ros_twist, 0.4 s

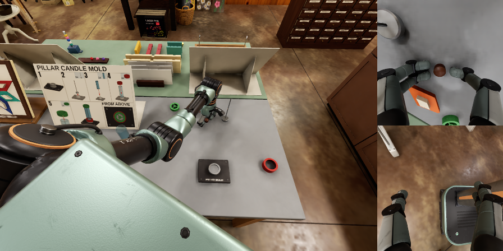R -109 -313 630, -60 16 -78, -2 98 22, 126, tips 0 -75 146, 12 74 147, -12 74 147. L 601 235 851, 0 0 -100, -99 16 0, 32, tips 0 25 130, 12 -24 131, -12 -24 131. Base. Head 32 55. Camera 113 38 1553, 49 30 -82, 53 -85 0

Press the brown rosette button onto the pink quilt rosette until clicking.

right_twist: {linear: {x: 0.000, y: 0.000, z: 0.000}, angular: {x: 0.00, y: 0.00, z: 0.00}}
right_gripper: {position: 0.126}
right_thumb: {thumb_x: 0.000, thumb_y: 0.000, thumb_z: 0.000}
right_index: {index_x: 0.000, index_y: 0.000, index_z: 0.000}
right_middle: {middle_x: 0.000, middle_y: 0.000, middle_z: 0.000}
left_twist: {linear: {x: -0.001, y: 0.000, z: 0.000}, angular: {x: 0.00, y: 0.00, z: 0.00}}
left_gripper: {position: 0.021}
left_thumb: {thumb_x: 0.000, thumb_y: -0.014, thumb_z: 0.002}
left_index: {index_x: 0.000, index_y: 0.014, index_z: 0.000}
left_middle: {middle_x: 0.000, middle_y: 0.013, middle_z: 0.000}
cmd_vel: {linear: {x: 0.000, y: 0.000}, angular: {z: 0.000}}
head: {pan: 0.00, tilt: 0.00}
